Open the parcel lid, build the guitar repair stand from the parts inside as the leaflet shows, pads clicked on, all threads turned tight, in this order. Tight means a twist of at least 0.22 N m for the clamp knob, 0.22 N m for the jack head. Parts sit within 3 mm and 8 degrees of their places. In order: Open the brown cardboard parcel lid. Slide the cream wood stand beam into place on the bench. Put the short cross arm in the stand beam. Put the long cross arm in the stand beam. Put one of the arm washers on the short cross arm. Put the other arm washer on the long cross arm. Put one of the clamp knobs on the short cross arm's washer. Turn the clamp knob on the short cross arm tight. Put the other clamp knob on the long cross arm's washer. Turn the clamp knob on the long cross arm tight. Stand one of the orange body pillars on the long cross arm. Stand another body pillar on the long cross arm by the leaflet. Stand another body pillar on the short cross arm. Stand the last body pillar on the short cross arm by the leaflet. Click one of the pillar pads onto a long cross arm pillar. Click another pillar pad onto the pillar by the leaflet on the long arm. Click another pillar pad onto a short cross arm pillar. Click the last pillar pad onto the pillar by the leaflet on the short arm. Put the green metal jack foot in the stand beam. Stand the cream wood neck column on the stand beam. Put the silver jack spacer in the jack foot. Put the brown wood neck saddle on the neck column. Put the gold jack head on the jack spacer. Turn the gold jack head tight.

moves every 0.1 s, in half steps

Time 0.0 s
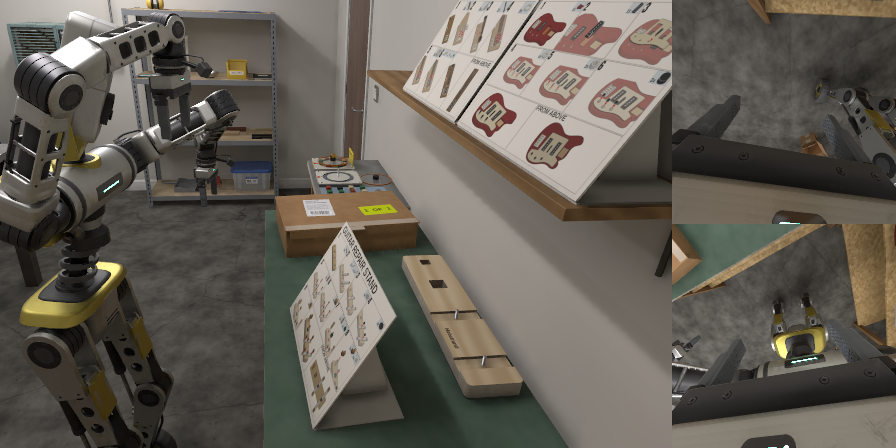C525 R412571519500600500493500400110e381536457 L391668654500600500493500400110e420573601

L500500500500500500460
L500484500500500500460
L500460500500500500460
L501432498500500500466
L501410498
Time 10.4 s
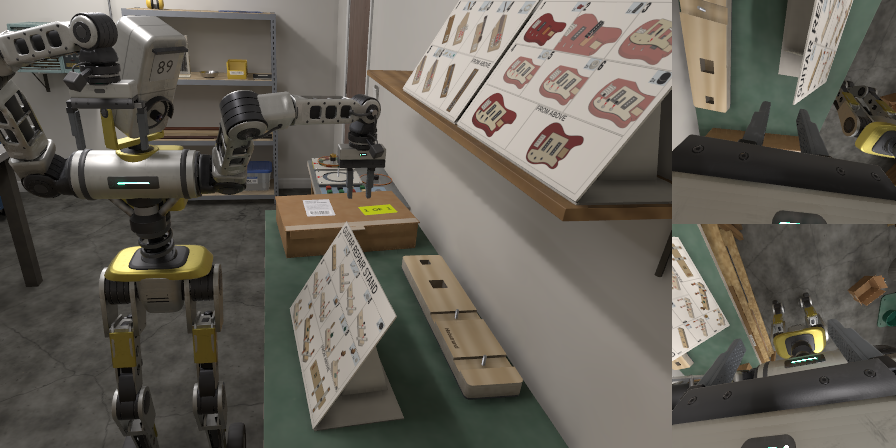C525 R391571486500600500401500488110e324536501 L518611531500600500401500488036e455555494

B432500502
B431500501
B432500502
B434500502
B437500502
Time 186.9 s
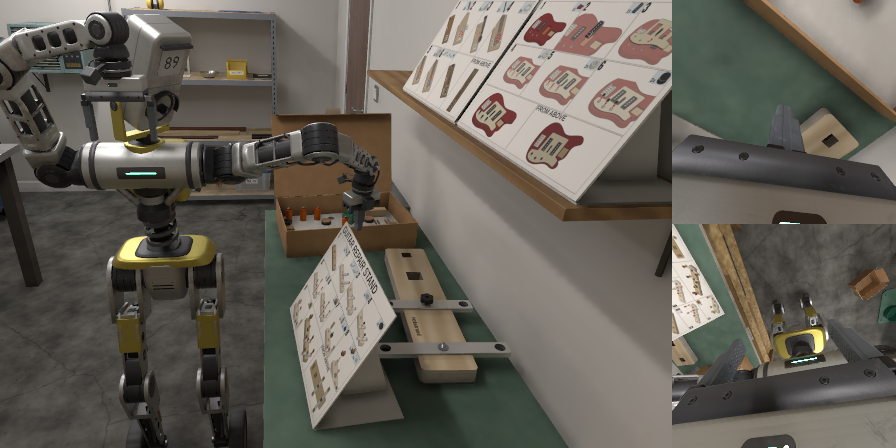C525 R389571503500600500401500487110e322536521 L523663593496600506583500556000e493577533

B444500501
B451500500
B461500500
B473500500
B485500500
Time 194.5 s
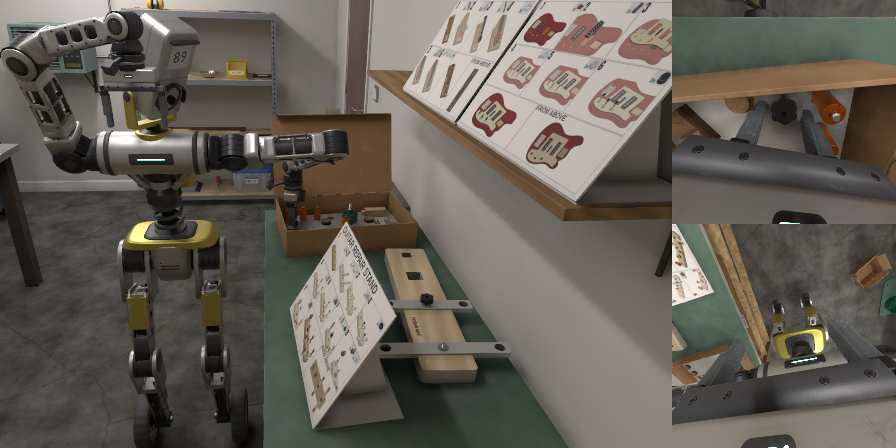C525 R386571528500600500401500487110e319536546 L467687650500600500510500600046e502597597

L500524500
L500512500
hold
L500500500
hold
L500500500500500500460
L500500500500500500460
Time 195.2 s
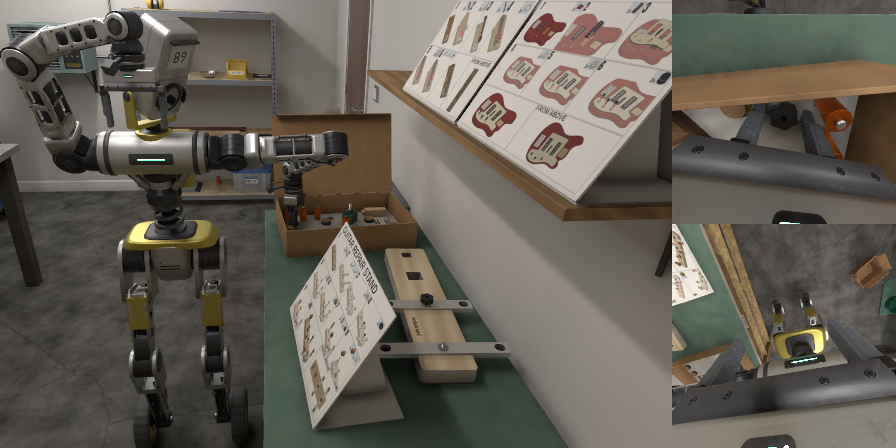C525 R386571528500600500401500487110e319536546 L468690651500600500510500600044e502599599

L499500498500500500460
L500500500500500500490
L500500500500500500490
L500500500500500500490
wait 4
L500474500
L501446502
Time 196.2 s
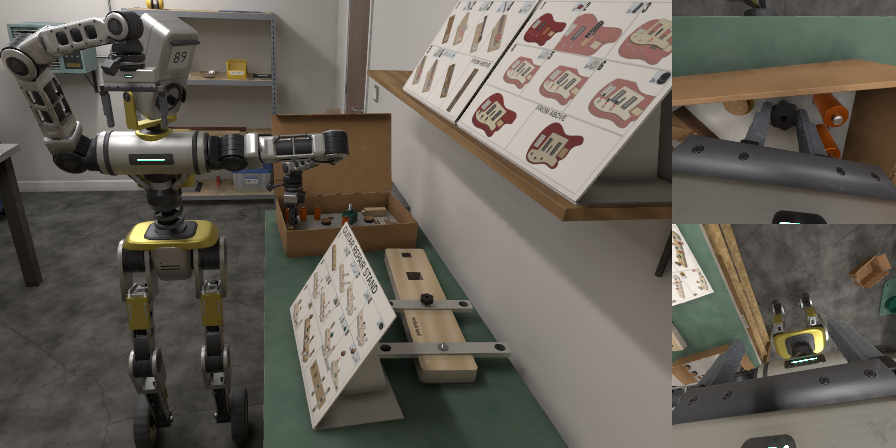C525 R386571528500600500401500487110e319536546 L468686650500600500510500600033e503598598

L501420502
L500406500
L500398500
L507400496
L528414480
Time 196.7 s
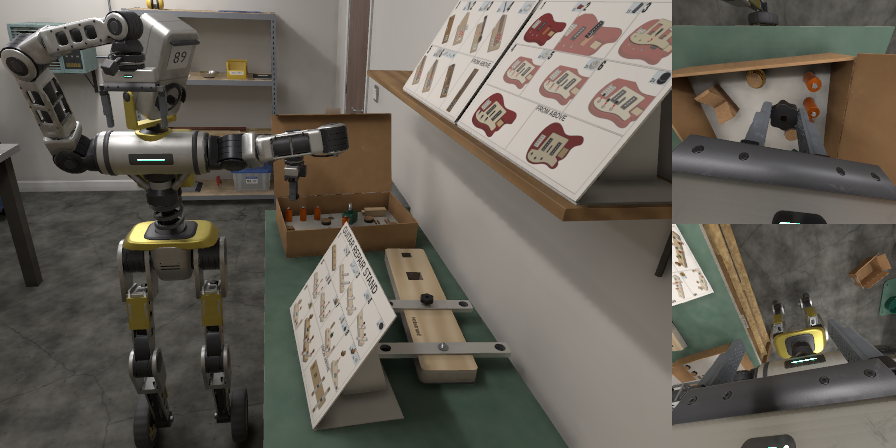C525 R386571528500600500401500487110e319536546 L469660650500600500510500600033e502590589

L552436462498498501500
L571470450
L581500444500498500500
L586514441500498500500
L586516441500498500500
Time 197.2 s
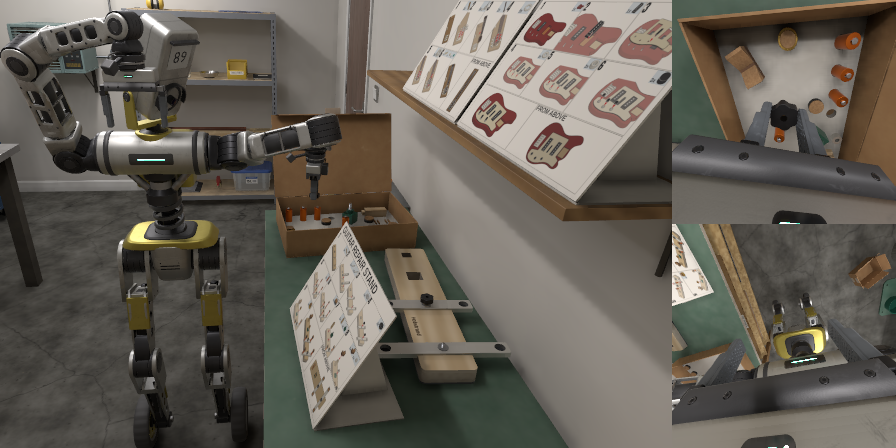C525 R386571528500600500401500487110e319536546 L490656636499600500508500600033e495580569

L586516441
L585516442499498498500
L584516441499496498500
L586516440
L586514441
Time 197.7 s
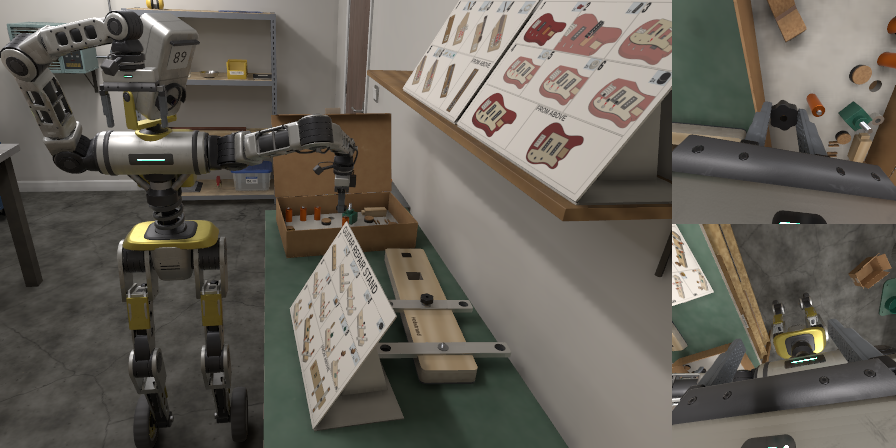C525 R386571528500600500401500487110e319536546 L513661620500600500506500600033e490578558

L585514442500498500500
L584516441500496500500
L586516440
L584516441499498498500
L585514442499498498500
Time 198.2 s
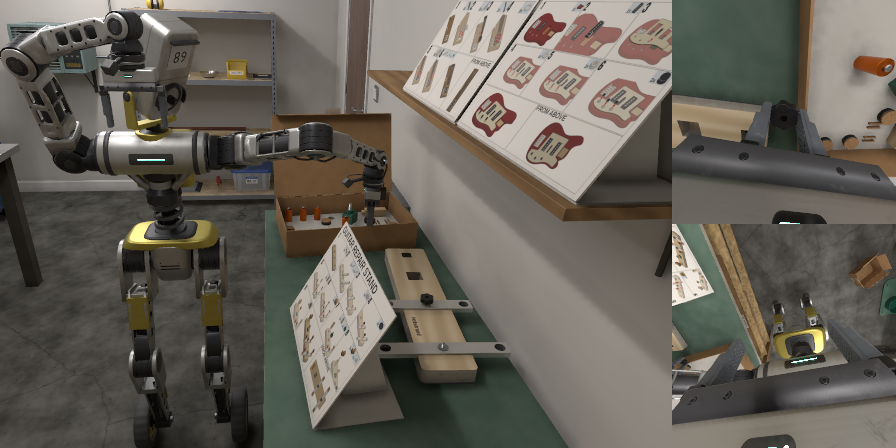C525 R386571528500600500401500487110e319536546 L536665604499600500504500600033e490583556

L583514443
L578514446500498500500
L563512457
L546508468499498498500
L524504482
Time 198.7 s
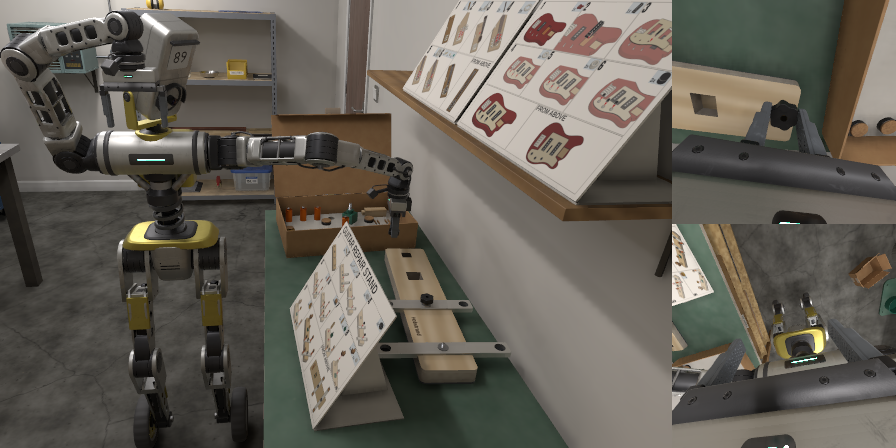C525 R386571528500600500401500487110e319536546 L554668593500600500502500600033e494590559

hold
hold
hold
B502500500
B508500500
B517500500
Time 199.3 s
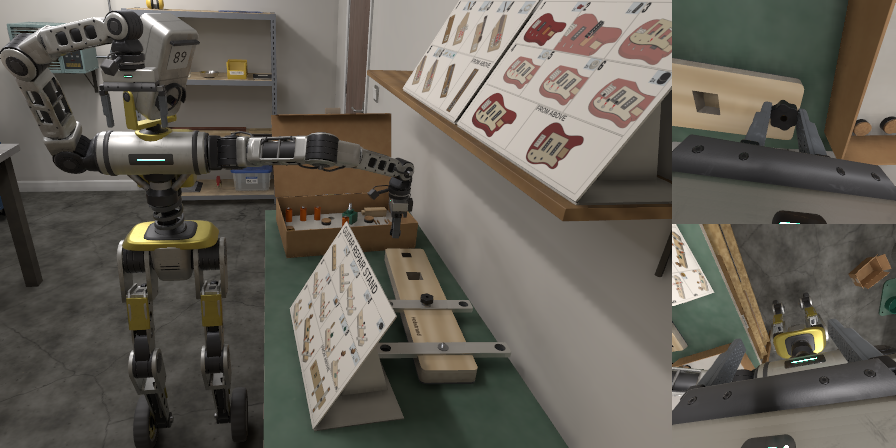C525 R386571528500600500401500487110e319536545 L554668592500600499502501600033e494590558

L501500497 B526500500
B535500500
B542500501
B549500501
B555500501
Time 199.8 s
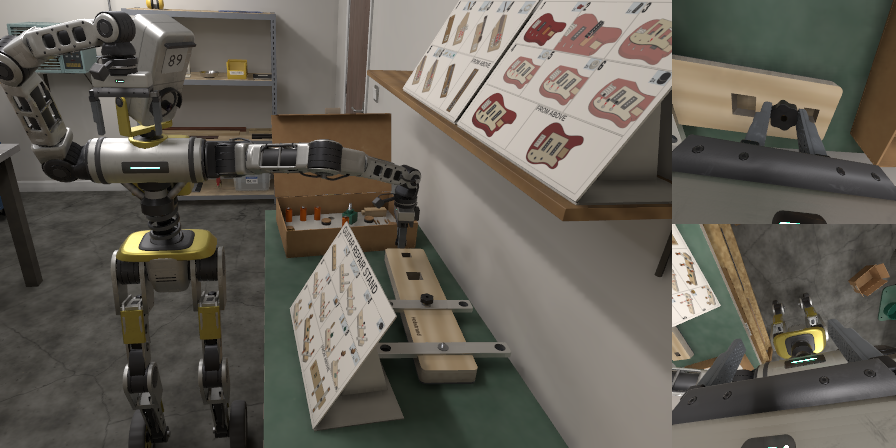C525 R389571508500600500401500487110e322536525 L557668572500600499502501600033e497590539

B560500500
B564500500
B567500500
B569500501
B570500501
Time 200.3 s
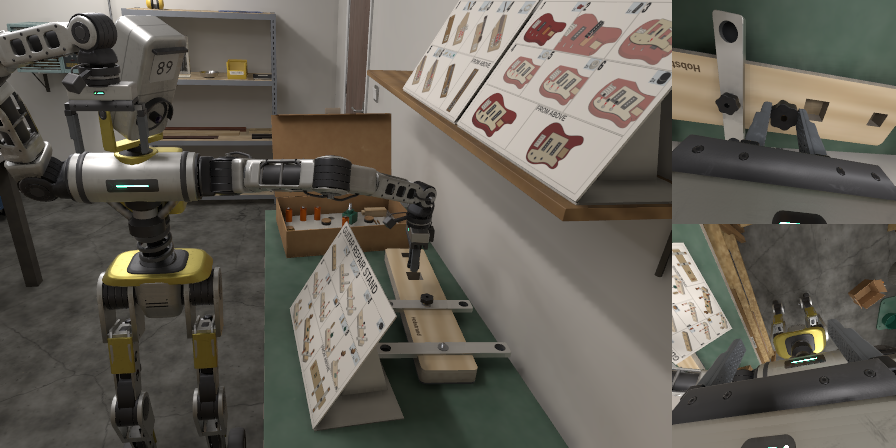C525 R394571473500600500401500487110e327536490 L561668538500600499502501600033e502590504

B569500501
B567500501
B565500500
B561500500
B556500501
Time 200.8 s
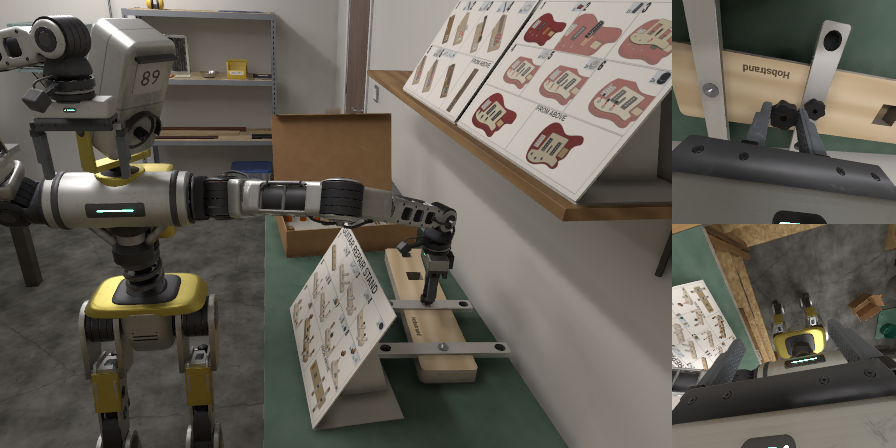C525 R399571436500600500401500487110e331536454 L566668502500600500502500600033e507590468

B550500501
B544500500
B536500500
B528500500
B519500500
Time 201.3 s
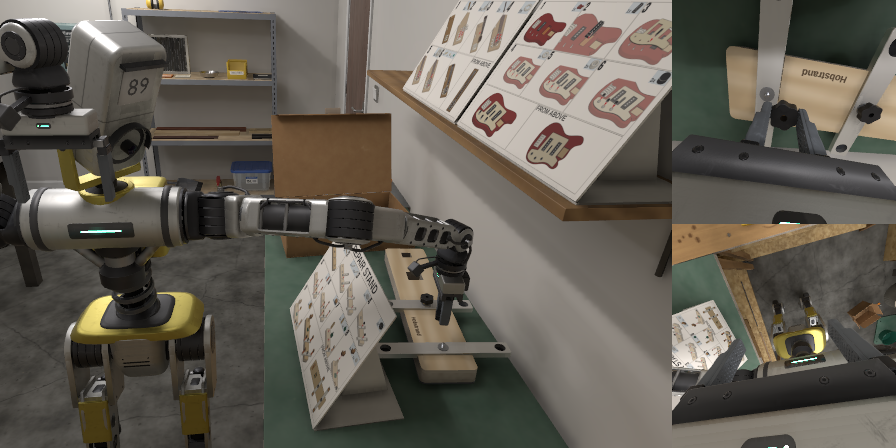C525 R402571414500600500401500487110e335536432 L569668480500600500502500600033e510590446

B511500500
hold
hold
hold
hold
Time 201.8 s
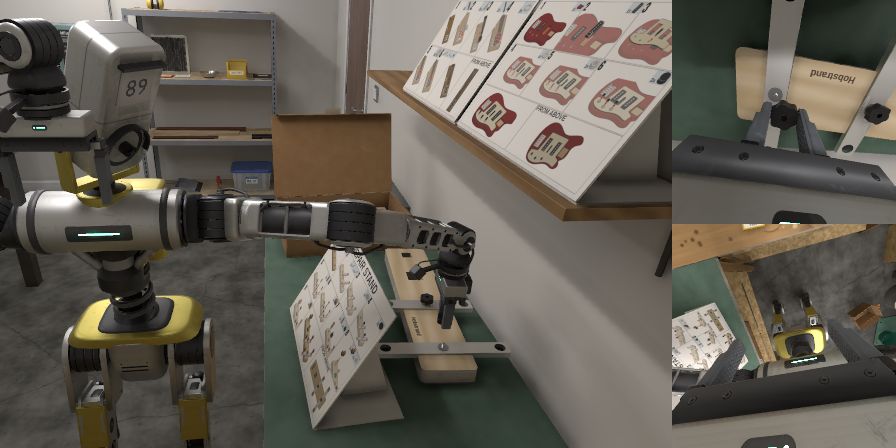C525 R402571412500600500401500487110e335536429 L569668478500600499502501600033e510590444

hold
hold
hold
L501516493500496500500
L501532486500492500500
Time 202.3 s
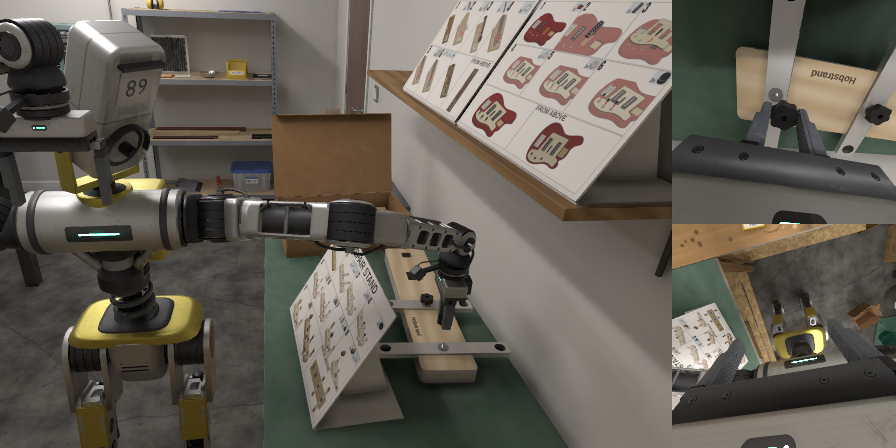C525 R402571412500600500401500487110e335536429 L569669477500600499501501600033e510591443

L502536483500492500500
L501530486502492499500
L501518490
hold
L500500500
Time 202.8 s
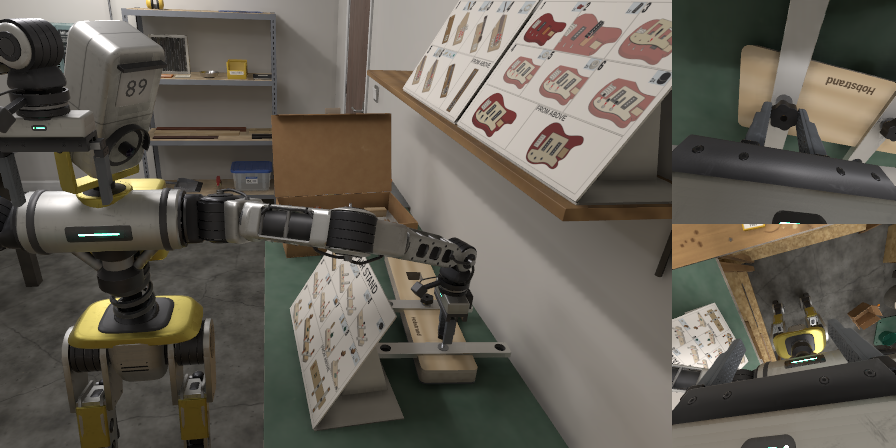C525 R402571412500600500401500487110e335536429 L570676474500600500495500600033e510594443

hold
hold
hold
L500502500
L500506500
L500510500
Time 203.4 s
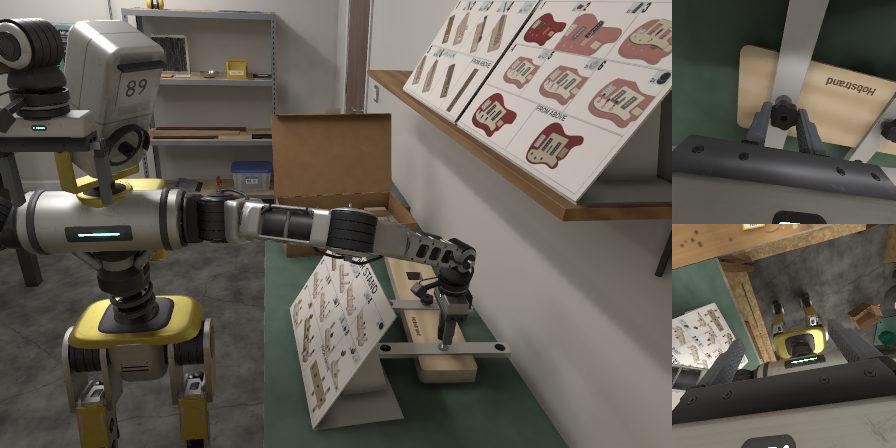C525 R402571412500600500401500487110e335536429 L570677474500600500495500600033e510594443

L499512498
L499512498
L500510500
L502506499
L501504497
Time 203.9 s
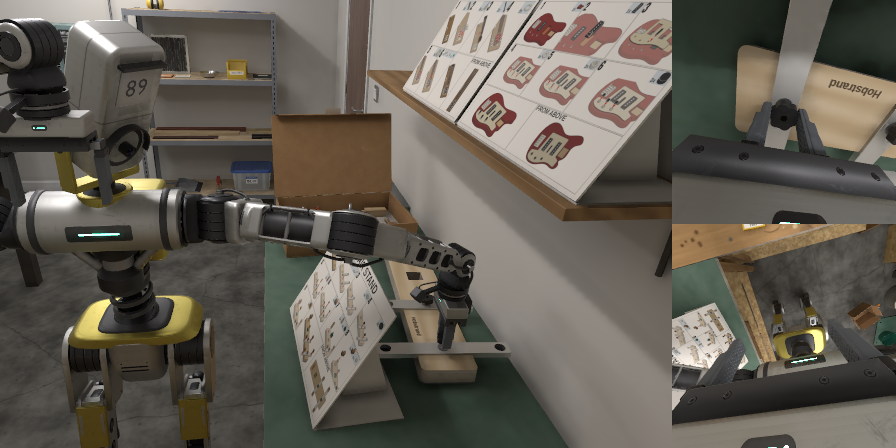C525 R402571412500600500401500487110e335536429 L570679474500600500495500600033e511596443

hold
L500502500
hold
L500504500
L498502501
L497502499
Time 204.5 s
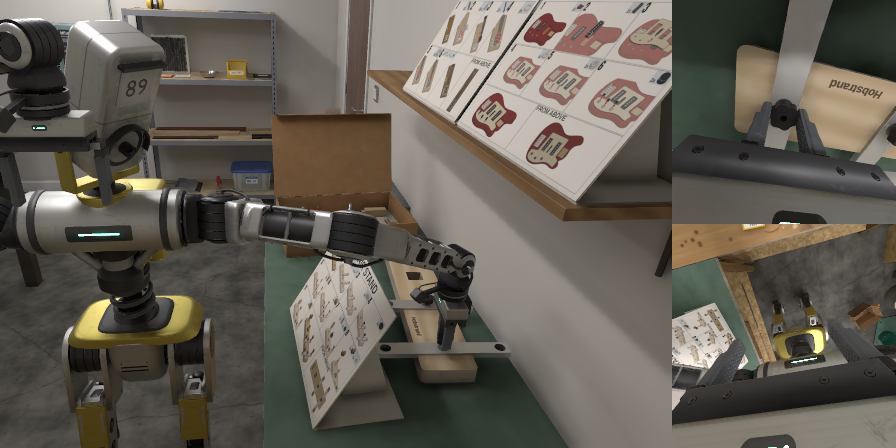C525 R402571412500600500401500487110e335536429 L570680474500600500495500600033e511596443

L500502500
L502504499
L502506499
L502510499
L502512499
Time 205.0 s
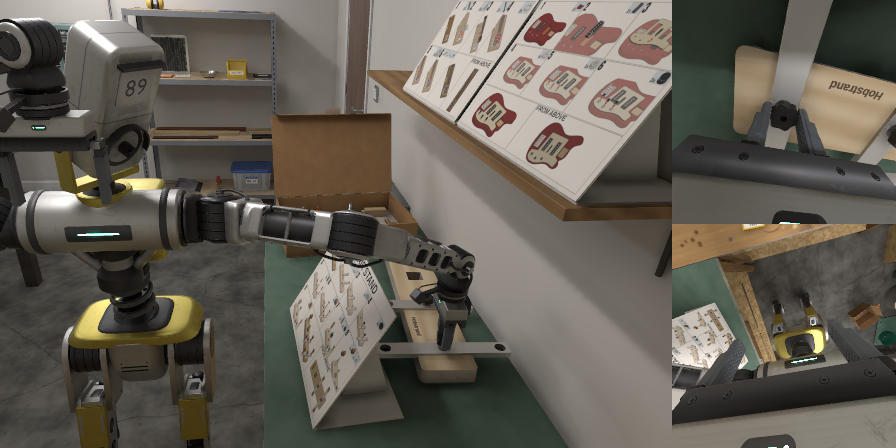C525 R402571412500600500401500487110e335536429 L570680474500600500495500600032e511597444

L502502499500500500500
hold
hold
hold
hold
hold
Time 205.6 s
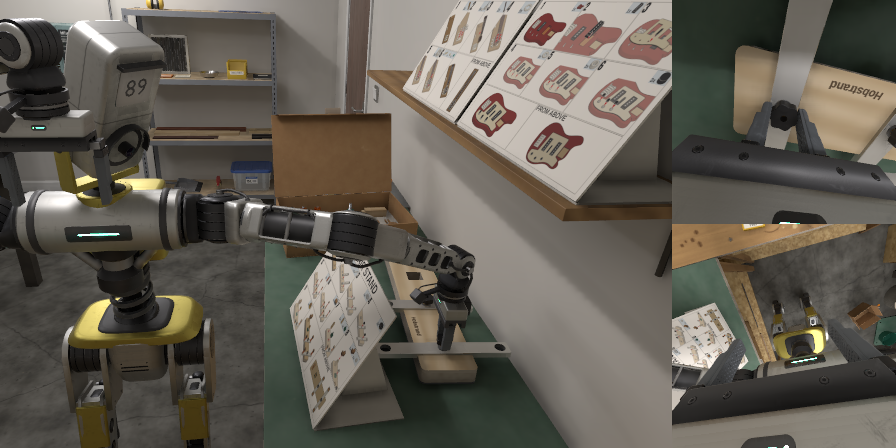C525 R402571412500600500401500487110e335536429 L570680474500600500495500600032e511596444

L502502499500542500500
L501502497500584500500
L501502497500602500500
L501502497500604500500
L501502497498604501500
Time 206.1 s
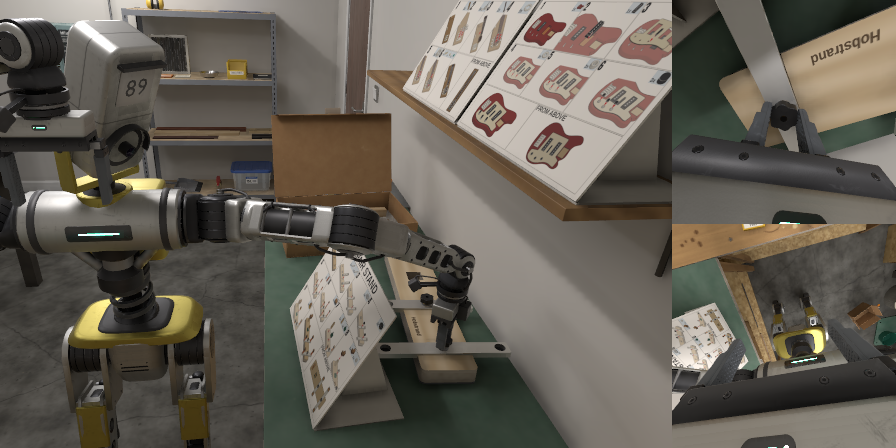C525 R402571412500600500401500486110e335536429 L570680474500600500559500581032e512594445

L501502497498604501500
L500502496500604500500
L500502496498604501500
L500502496498604501500
L498502496498604501500
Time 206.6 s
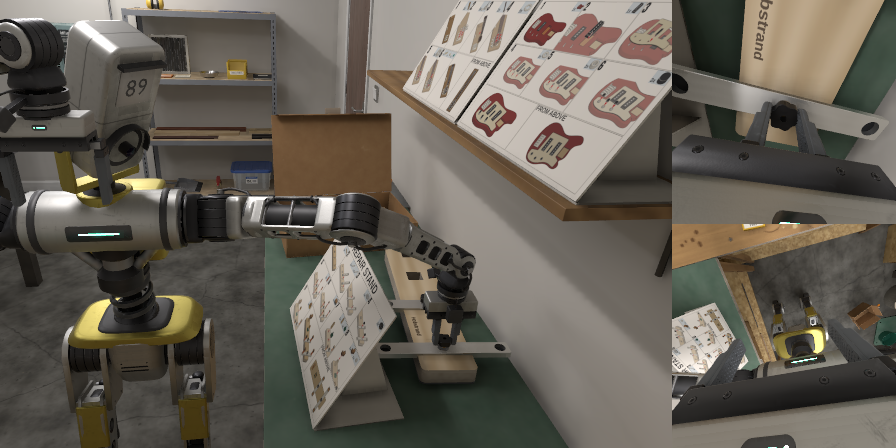C525 R402571412500600500401500487110e335536429 L570680474500600501600500498032e512590449

L497502495498604501500
L497502495498598501500
L497502495498562501500
hold
L495502496498504501500
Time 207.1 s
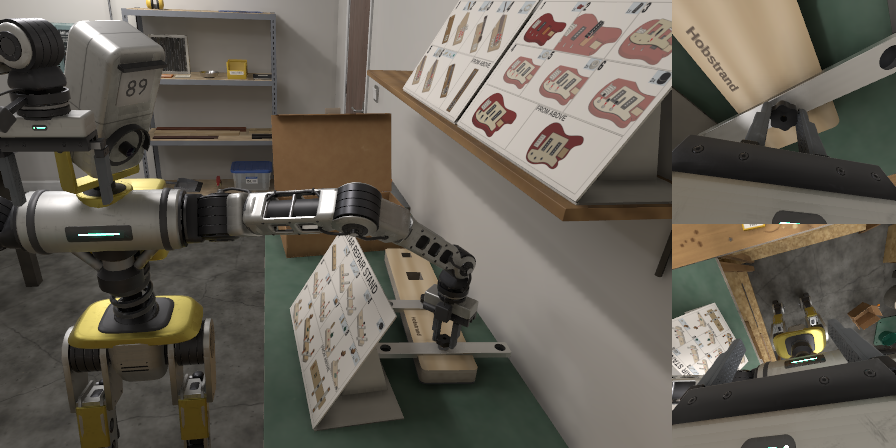C525 R402571412500600500401500487110e335536429 L570680474500600500578500438032e513587452

hold
hold
L500500500500500500500
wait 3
L499500498500500500511
hold
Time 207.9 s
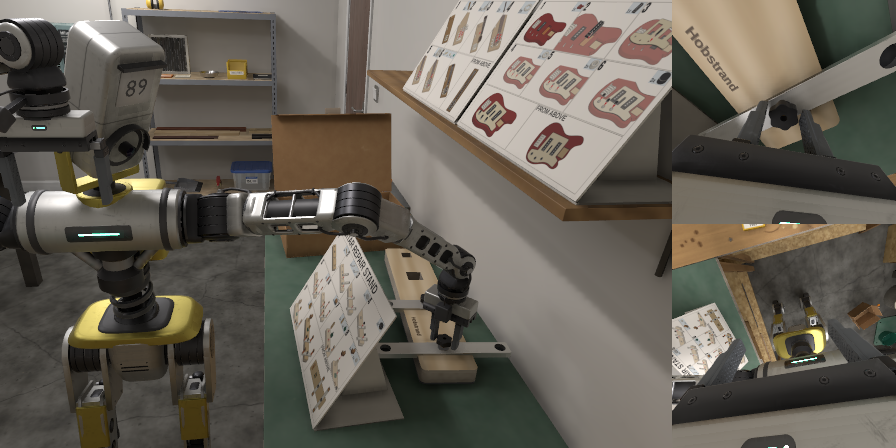C525 R402571412500600500401500487110e335536429 L570680474500600500578500437043e513587452

L500500500500498500500
L498500501500464500500
L497502499500422500500
L498502496500400500500
L499500498498396501500
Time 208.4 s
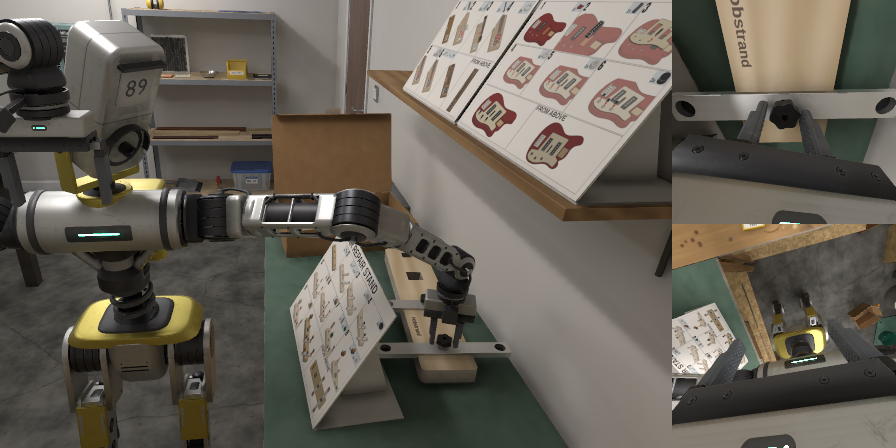C525 R402571412500600500401500487110e335536429 L570681474500600500599500490043e512589449

L500500500500396500500
L500500500500394500500
L500500500500394500500
L499500503500394500500
L500500500500394500500
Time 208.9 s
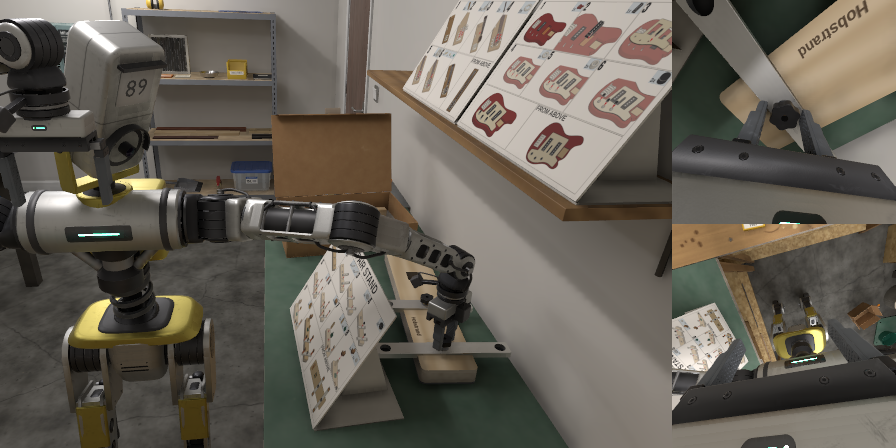C525 R402571412500600500401500487110e335536429 L570681474500600500563500578043e512593446

L500500500500394500500
L500500500500396500500
L500500500500396500500
L500500500500394500500
L500500500500394500500
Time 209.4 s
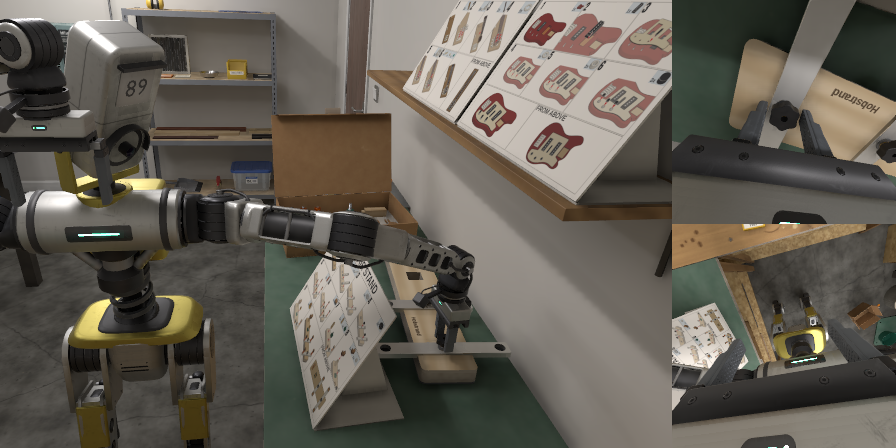C525 R402571412500600500401500487110e335536429 L570680474500600500470500595043e511597443

L500500500500394500500
L500500500500394500500
L500500500500394500500
L500500500500394500500
L500500500500396500500
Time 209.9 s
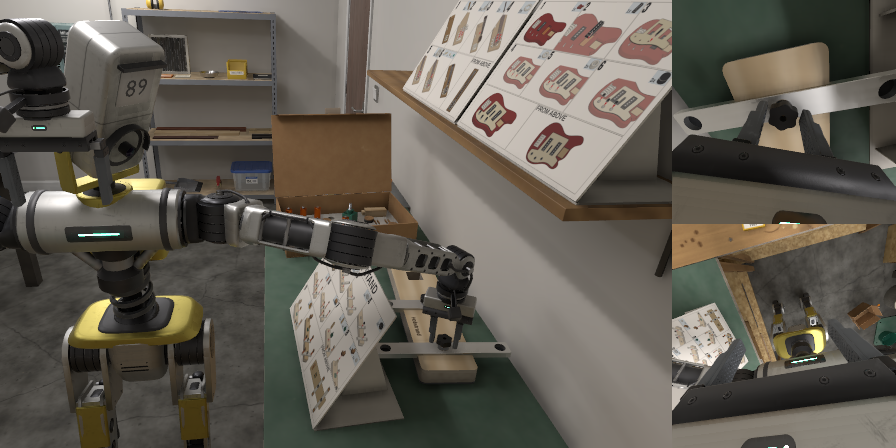C525 R402571412500600500401500487110e335536429 L570680474500600500404500527043e510600441

L500500500500396500500
L500500500500394500500
L500500500500394500500
L500500500500394500500
L500500500498396501500
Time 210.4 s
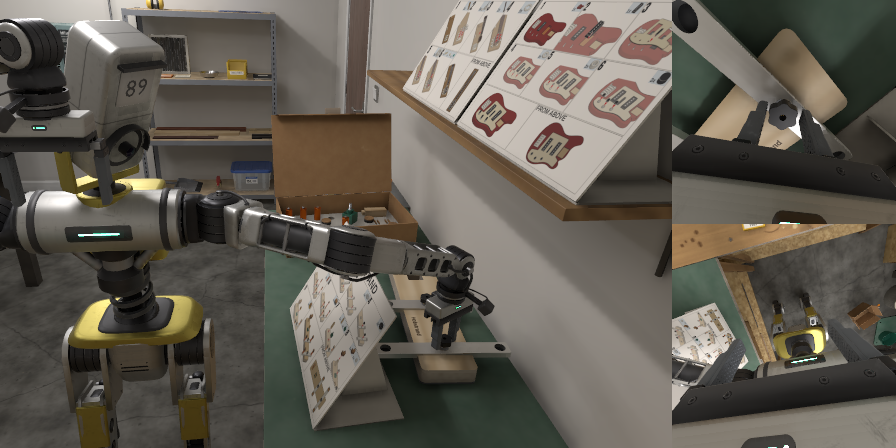C525 R402571412500600500401500487110e335536429 L570680474500600500424500435043e510602440

L500500500498430501500
L501502502500472500500
hold
L500500500500500500460
L500500500500500500460
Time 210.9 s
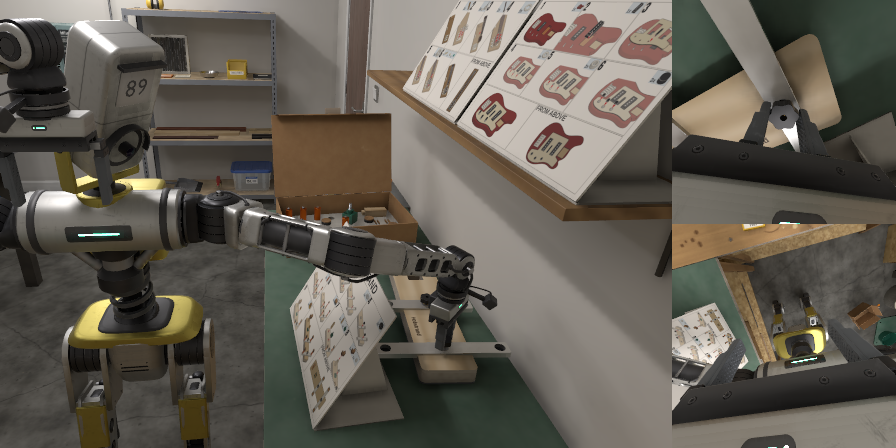C525 R402571412500600500401500487110e335536429 L570681474500600500440500420033e510603440

L500500500500500500465
L499500498
L499500498500504500500
L499500498500538500500
L499500498500580500500
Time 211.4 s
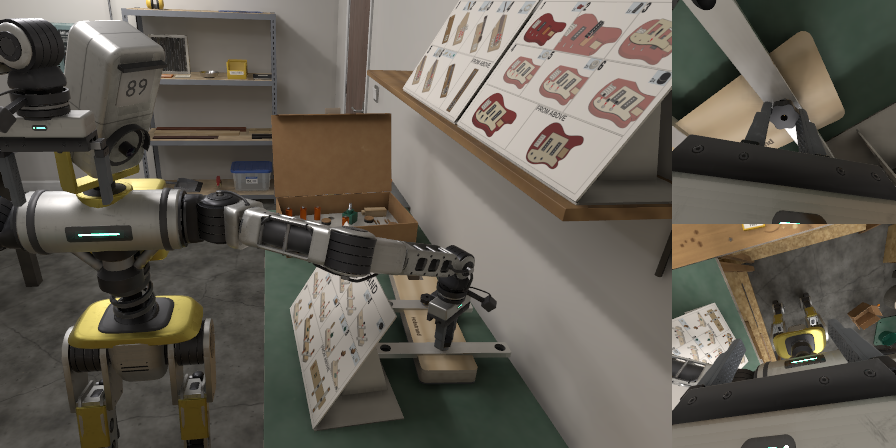C525 R402571412500600500401500487110e335536429 L570681474500600500426500433033e510603440

L499500498500602500500
L499500498500608500500
L499500498500610500500
L498500496500610500500
L498500496500610500500
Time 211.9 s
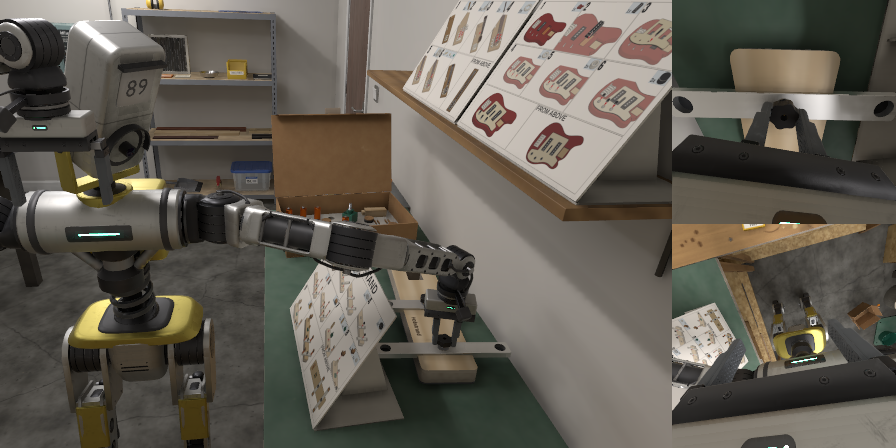C525 R402571412500600500401500487110e335536429 L570681474500600500403500526033e511600442

L498500496500610500500
L496500497500610500500
L496500497500610500500
L496500497500610500500
L496500497500610500500
